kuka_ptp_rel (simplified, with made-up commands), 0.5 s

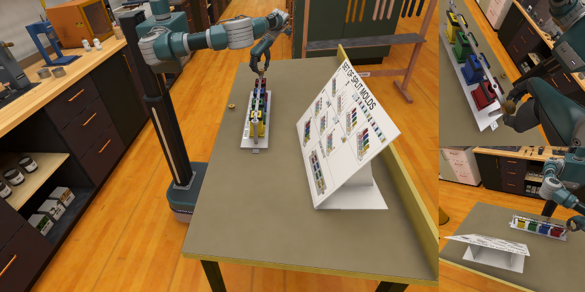R joints 95 0 -99 72 121 -112 -140, 446 76 986, 0 0 -100, -82 -57 0, 25, tips 15 26 124, 24 66 125, 6 66 125, -10 40 64, -21 39 58. Torso joints 690. Base. Camera 592 -1074 1481, -27 73 -62, 96 23 -14

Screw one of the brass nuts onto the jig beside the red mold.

PTP_REL {A1 -0.77, A2 16.62, A3 1.54, A4 12.29, A5 8.87, A6 30.48, A7 49.23}
GRIP(9.3)
SET_thumb({thumb_x -0.7, thumb_y 1.0, thumb_z -0.5})
SET_index({index_x -0.1, index_y -1.7, index_z -0.2})
SET_middle({middle_x 0.5, middle_y -1.2, middle_z 0.5})
SET_ring({ring_x 0.1, ring_y -0.1, ring_z -4.3})
SET_little({little_x -0.3, little_y 0.1, little_z -3.0})
